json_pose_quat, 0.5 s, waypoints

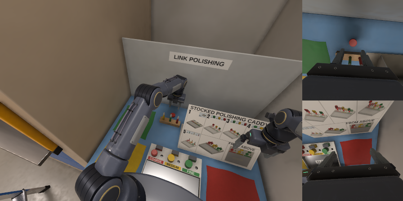R 384 -316 252, 1 0 -100, 0 -100 0, 110. L 651 52 112, -1 0 -100, 0 -100 0, 52. Base. Camera 50 25 786, 65 22 -73, 32 -95 0
{"right": {"position": [0.384, -0.316, 0.252], "rotation": [0.002, -1.000, 0.000, -0.003], "gripper": 0.110}, "left": {"position": [0.651, 0.052, 0.112], "rotation": [0.000, -1.000, 0.001, 0.004], "gripper": 0.052}, "base": [0.000, 0.000, 0.000]}

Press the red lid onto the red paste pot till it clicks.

{"right": {"rotation": [0.002, -1.000, 0.000, -0.002]}, "left": {"position": [0.652, 0.051, 0.041], "rotation": [0.000, -1.000, 0.002, 0.000]}}
